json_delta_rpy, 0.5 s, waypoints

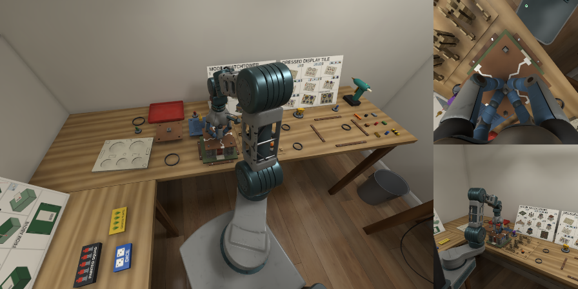R 512 -141 108, 0 0 -100, 30 95 0, 16, tips 0 -18 156, 17 0 157, 0 18 157, -18 0 156. Base. Camera 9 127 705, 57 -30 -76, -46 -89 0

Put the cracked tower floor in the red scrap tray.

{"arm": {"position": {"x": 1.9, "y": 30.4, "z": 53.0}, "rotation": {"roll": -0.1, "pitch": -0.2, "yaw": 1.1}, "grip": 0.01, "thumb": {"thumb_x": 0.0, "thumb_y": 12.3, "thumb_z": -6.2}, "index": {"index_x": -21.1, "index_y": 0.0, "index_z": -11.6}, "middle": {"middle_x": 0.0, "middle_y": -20.6, "middle_z": -11.3}, "ring": {"ring_x": 19.3, "ring_y": 0.0, "ring_z": -10.3}}}
